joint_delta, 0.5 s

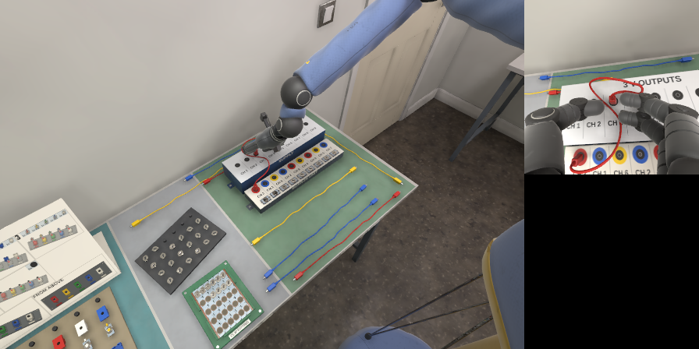R joints 78 73 -113 110 -41 -47 -105, 689 -608 122, 48 -34 -81, -73 -66 -15, 21, tips 0 -22 159, 15 21 161, -15 22 160. Torso joints 897. Base. Camera 494 119 921, 15 -60 -79, -98 -20 -4

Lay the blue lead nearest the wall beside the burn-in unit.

R511514513528462496521499i500500500m500500500 B500500500
